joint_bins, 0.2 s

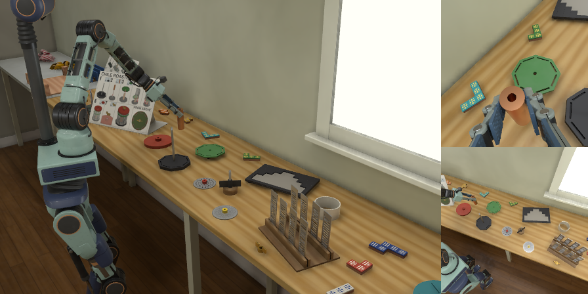R joints -56 33 -8 106 118 -43 119, 528 291 1049, 66 -25 -71, -36 -93 0, 31. Torso joints 427. Base. Camera 52 -1755 1809, 29 86 -42, 94 -33 -2

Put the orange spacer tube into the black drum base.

131 105 127 145 132 121 123 0 128 128 128 128
